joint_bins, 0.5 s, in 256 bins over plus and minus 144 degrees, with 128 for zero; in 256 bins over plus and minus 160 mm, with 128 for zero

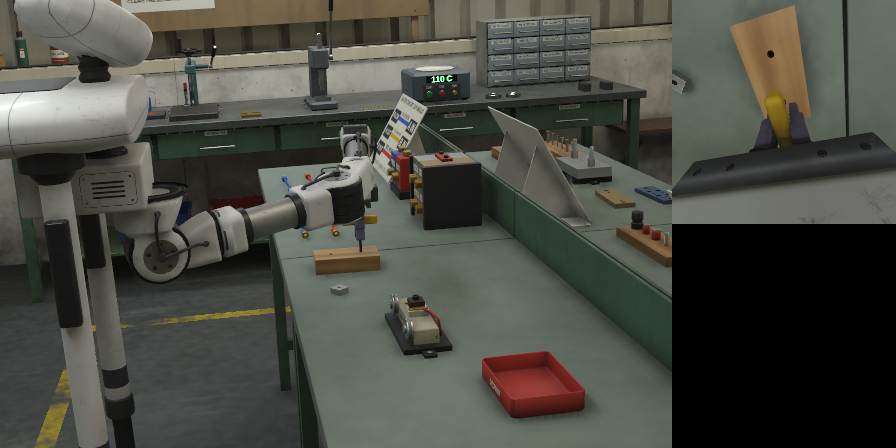R joints -12 95 -84 69 93 -98 85, 666 458 80, 0 -1 -100, 5 100 -1, 16. Torso joints 588. Base. Camera 387 -1581 675, 11 96 -27, 99 -12 -5

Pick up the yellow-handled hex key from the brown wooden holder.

127 130 130 127 129 126 127 0 128 128 128 128
